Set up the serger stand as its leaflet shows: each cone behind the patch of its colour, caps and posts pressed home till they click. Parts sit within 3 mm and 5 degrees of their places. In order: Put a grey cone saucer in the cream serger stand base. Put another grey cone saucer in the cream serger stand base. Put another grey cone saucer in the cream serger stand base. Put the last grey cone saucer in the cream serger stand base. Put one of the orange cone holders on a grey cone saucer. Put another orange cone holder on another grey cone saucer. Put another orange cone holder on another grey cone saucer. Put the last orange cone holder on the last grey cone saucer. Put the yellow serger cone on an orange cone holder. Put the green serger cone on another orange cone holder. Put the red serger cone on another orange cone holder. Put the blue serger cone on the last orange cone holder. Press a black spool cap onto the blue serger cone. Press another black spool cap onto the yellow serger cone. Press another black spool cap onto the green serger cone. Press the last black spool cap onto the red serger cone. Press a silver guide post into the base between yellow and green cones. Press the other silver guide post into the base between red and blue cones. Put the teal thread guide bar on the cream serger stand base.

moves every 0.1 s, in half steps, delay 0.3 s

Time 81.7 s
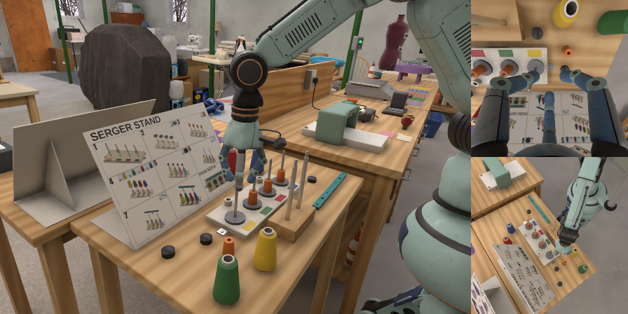C524 R509586399500600499409499459038t500473647i523514646m477513646e582473405

R493576480
R498566493
R501546499
R500530500
R500514500
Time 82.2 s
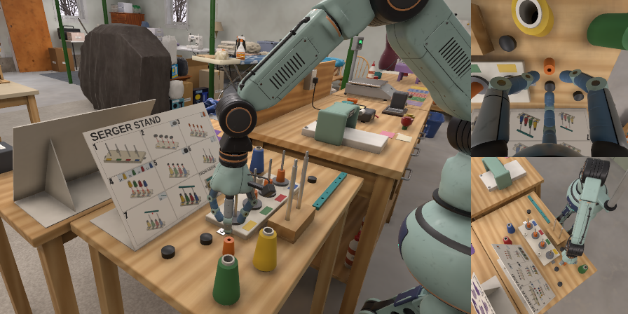C524 R505606387500600499409500459038t500473647i523514646m477513646e570485398

hold
hold
hold
R500512503
R502524504
R501532501
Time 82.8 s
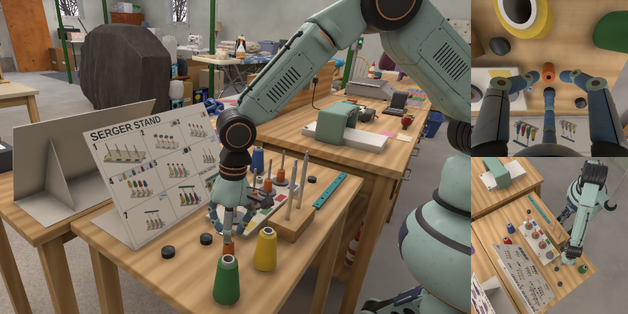C524 R505612387499600499409499459038t500473647i523514646m477513646e567488398

R500534500t500506500i495497500m504498500
R500526500t500512500i490494500m509495500
R500514500t500511500i490494500m509495500
R500506500t500502499i497498499m502499499
Rt500504497i494496496m506496497
